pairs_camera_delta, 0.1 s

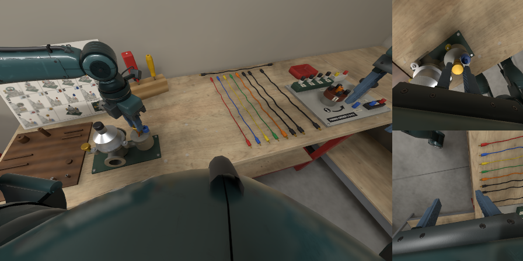R 364 -40 299, 0 61 79, -32 -75 58, 75. L -195 -18 469, 2 60 80, 84 42 -34, 25. Base. Head 8 53. Camera 1316, 0 -60 -80

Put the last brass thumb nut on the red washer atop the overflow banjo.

R: position x=+0 y=+0 z=+0 | L: position x=-2 y=+0 z=+0 rotation rx=+0.0 ry=+12.0 rz=+16.3 grip=+10
